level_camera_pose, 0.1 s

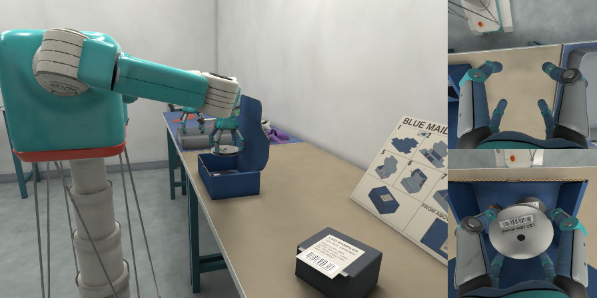R 7 304 999, -1 100 -1, 50 1 86, 94, tips 0 -56 123, 53 0 123, 0 51 123, -54 0 123. L -134 291 1246, -1 100 0, -83 -1 56, 85, tips 0 49 123, 50 0 123, 0 -49 123, -50 0 123. Base. Camera 1229, 0 29 96, 100 0 0
R502576500499600499550501586094t500500500i500500500m500500500r500500500 L466573561499600500417499556085t500500500i500500500m500500500r500500500 B500500500

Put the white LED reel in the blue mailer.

R501576505500600500550500586079t500510500i480501499m500482499r520501499 L466573561499600500417499556086t500499500m500501500r501500500
